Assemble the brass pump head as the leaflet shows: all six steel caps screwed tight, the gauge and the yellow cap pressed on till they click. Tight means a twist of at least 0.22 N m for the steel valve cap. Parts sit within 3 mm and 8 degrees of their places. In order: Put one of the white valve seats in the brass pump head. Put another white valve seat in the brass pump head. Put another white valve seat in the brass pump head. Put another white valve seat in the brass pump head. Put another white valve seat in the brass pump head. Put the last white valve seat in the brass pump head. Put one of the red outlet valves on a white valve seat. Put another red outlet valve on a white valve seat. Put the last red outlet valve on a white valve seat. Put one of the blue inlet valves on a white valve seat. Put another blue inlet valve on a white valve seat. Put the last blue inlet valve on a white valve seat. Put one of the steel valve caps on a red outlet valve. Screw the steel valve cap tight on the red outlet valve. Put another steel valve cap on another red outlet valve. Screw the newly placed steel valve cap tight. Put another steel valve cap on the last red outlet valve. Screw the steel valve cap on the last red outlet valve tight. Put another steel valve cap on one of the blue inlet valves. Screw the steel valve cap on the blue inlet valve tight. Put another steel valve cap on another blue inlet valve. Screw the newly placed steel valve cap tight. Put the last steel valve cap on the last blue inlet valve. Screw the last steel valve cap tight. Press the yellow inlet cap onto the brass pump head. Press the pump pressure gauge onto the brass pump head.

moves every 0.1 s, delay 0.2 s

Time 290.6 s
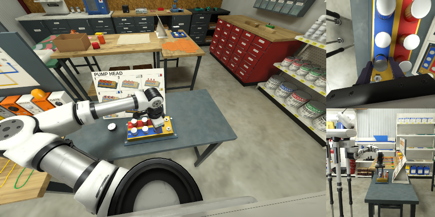C549 R489633326500600499437501577044e413561279 E493550

R500500500500439500500
R500500500500439500500e502493500
R500500500500439500500
R500500500500439500500
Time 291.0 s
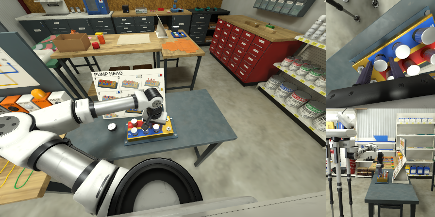C549 R489633326500600500400500499044e414557279 E493550

R500500500500439500500
R500500500500439500500e501494500
R500500500500441499500
R500500500500451499500
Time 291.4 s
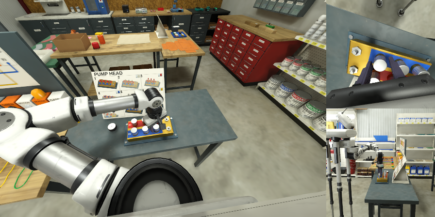C549 R489633326500600500439500421044e415554279 E493550

R500500500500465500478
R500500500500481500500
R500500500500493500500
hold
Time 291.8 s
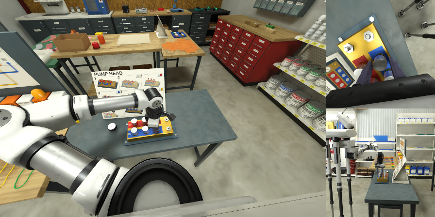C549 R489633326500600500498500400044e415551279 E493550

hold
hold
hold
hold
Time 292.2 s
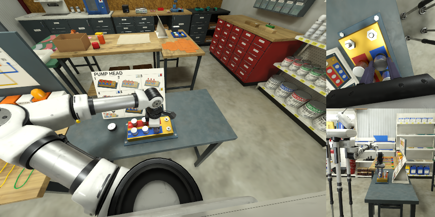C549 R489633326500600500501500400033e415551279 E493550

R500500499500512500500
R500500499500527500500
R500500499500543501500
R500500499500555501500
R500500499500561501500
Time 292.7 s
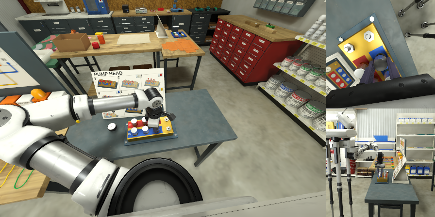C549 R489633326500600500475500403032e415553279 E493550

R500500499500562501500
R500500499500562501500e497512501
R500500499500562501500
R499500498500562501500
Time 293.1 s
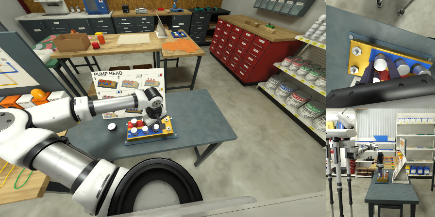C549 R489633327501600500410501457033e414557279 E493550

R499500498501562501500
R499500498501561501500
R499500498500561501500
R499500499500562501500
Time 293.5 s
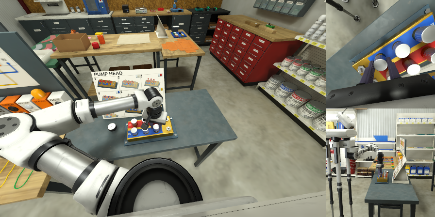C549 R489633326501600500410501543033e413560279 E493550

R499500499501562501500
R498500499501562501500
R498500499501562501500
R498500499501562501500e499509500
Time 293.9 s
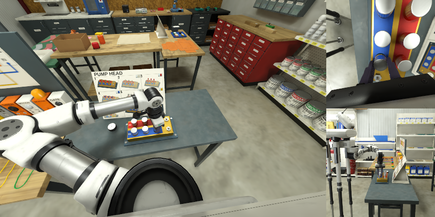C549 R489633326501600499477501597032e413563279 E493550

R498500499501562501500
R498500500502562501500
R498500500502562501500
R499500500501562500500
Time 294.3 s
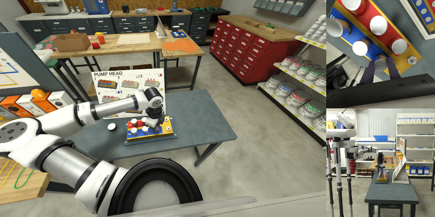C549 R489633326500600499561501579032e412566280 E493550

R499500500501562500500
R499500500501562500500
R499500500501559500512
R499500500501549500500
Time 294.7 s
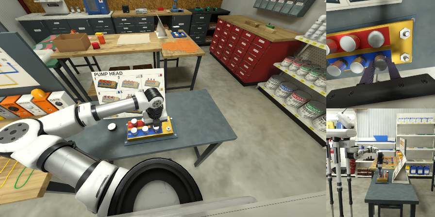C549 R489633326500600499600500501032e412567280 E493550

R499500500501533500500e499506498
R499500500501507500500
R500500500501481500500
R500500500500459500500
